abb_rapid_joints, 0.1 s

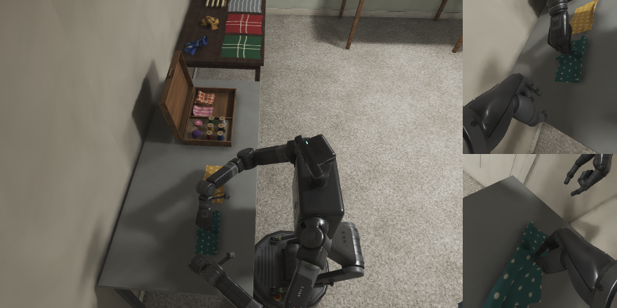R joints 59 14 -59 82 74 -73 -36, 473 45 859, 0 -2 -100, 2 100 -2, 0, tips 14 42 122, 16 54 124, 7 45 62, -10 43 55, -22 42 51. L joints 66 70 -62 109 89 -59 -10, 460 279 951, -1 -1 -100, -71 71 0, 22, tips 15 -21 124, 15 -73 125, 6 -43 74, -10 -40 66, -21 -39 60. Torso joints 290. Base. Camera 286 742 2336, 6 -62 -78, -100 -7 -2
T_ROB_R: MoveAbsJ [58.8,14.5,-59.3,81.6,74.4,-73.0,-36.0], vmax, fine, tool0;
T_ROB_R: g_MoveTo 0.0;
T_ROB_R: Set_thumb [13.9,41.7,122.2];
T_ROB_R: Set_index [16.5,54.4,123.7];
T_ROB_R: Set_middle [6.7,45.2,62.5];
T_ROB_R: Set_ring [-10.1,43.4,55.5];
T_ROB_R: Set_little [-21.8,41.8,50.9];
T_ROB_L: MoveAbsJ [65.9,69.8,-61.7,108.5,89.1,-59.4,-10.1], vmax, fine, tool0;
T_ROB_L: g_MoveTo 22.2;
T_ROB_L: Set_thumb [14.5,-21.1,124.3];
T_ROB_L: Set_index [15.2,-73.2,125.4];
T_ROB_L: Set_middle [6.2,-43.3,74.2];
T_ROB_L: Set_ring [-9.9,-40.0,66.2];
T_ROB_L: Set_little [-21.5,-39.2,59.7];
Set_torso [290.0];
Set_base [0.0,0.0,0.0];

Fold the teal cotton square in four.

T_ROB_R: MoveAbsJ [58.4,14.5,-59.4,81.3,74.2,-72.6,-36.4], vmax, fine, tool0;
T_ROB_R: Set_thumb [18.7,63.2,112.3];
T_ROB_R: Set_index [20.5,33.3,113.3];
T_ROB_R: Set_middle [6.7,44.6,62.8];
T_ROB_R: Set_ring [-10.0,43.1,55.6];
T_ROB_R: Set_little [-21.3,41.5,51.5];
T_ROB_L: g_MoveTo 22.3;
T_ROB_L: Set_thumb [14.7,-20.3,124.3];
T_ROB_L: Set_index [14.3,-73.2,125.4];
T_ROB_L: Set_middle [6.1,-43.3,74.2];
T_ROB_L: Set_ring [-9.9,-40.5,65.8];
T_ROB_L: Set_little [-21.5,-39.4,59.4];
Set_base [0.0,0.1,0.0];
